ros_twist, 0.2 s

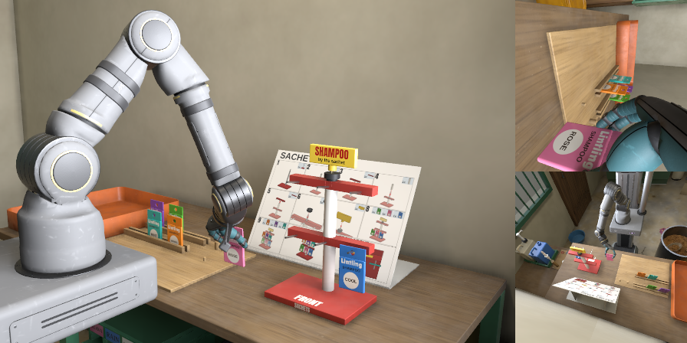R 447 -29 113, 69 0 -72, 1 100 0, 52, tips 12 8 105, 18 74 105, 3 71 105. Base. Camera -361 -738 481, 77 61 -19, 62 -78 1

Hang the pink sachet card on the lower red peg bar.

twist: {linear: {x: 0.010, y: -0.269, z: 0.001}, angular: {x: -0.02, y: 0.04, z: 0.00}}
gripper: {position: 0.037}
thumb: {thumb_x: 0.000, thumb_y: 0.000, thumb_z: 0.000}
index: {index_x: 0.000, index_y: 0.000, index_z: 0.000}
middle: {middle_x: 0.000, middle_y: 0.000, middle_z: 0.000}
cmd_vel: {linear: {x: 0.000, y: 0.000}, angular: {z: 0.00}}
